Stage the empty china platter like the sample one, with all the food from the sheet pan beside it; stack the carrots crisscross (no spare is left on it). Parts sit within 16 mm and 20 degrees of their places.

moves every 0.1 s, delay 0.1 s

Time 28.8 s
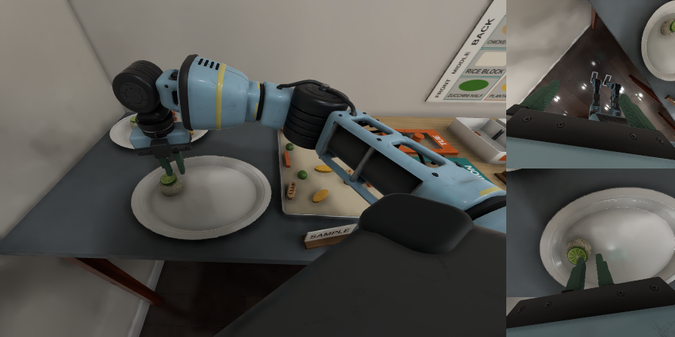C545 R451587334499600500598501521020e526543329 L411528250501600499584500554110e375509191 E468545

R555499503e554500514
R555500503
R555501503500500499500
R555500503
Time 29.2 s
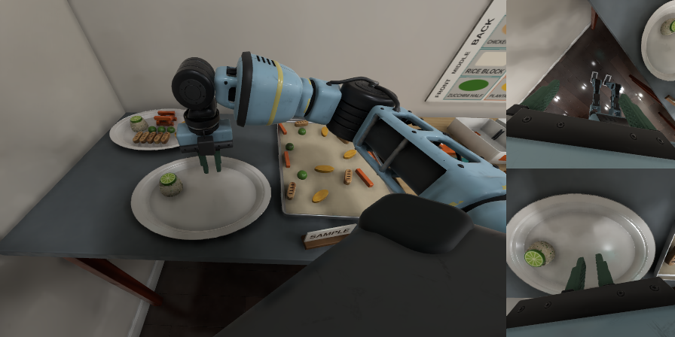C545 R475587336499600500598501521020e549544335 L411528250501600499584500554110e375510191 E468545

R556500503
R556501503
R555501503e555497490
R555501503
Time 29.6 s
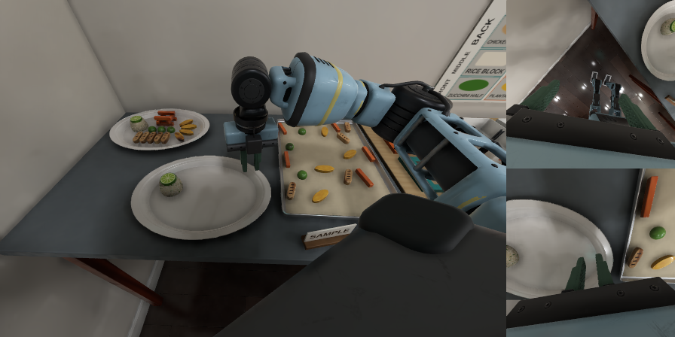C545 R502587337499600500598501521020e579545334 L411528250501600499584500554110e375510191 E468545

R555500503
R555500503
R555500503
R555500503
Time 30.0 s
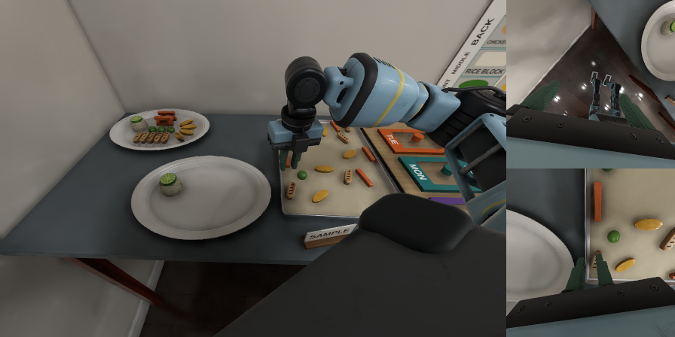C545 R523587339499600500598501521020e596544327 L411528250501600499584500554110e375510191 E468545

R555500503
R554500503
R555501503
R555501503
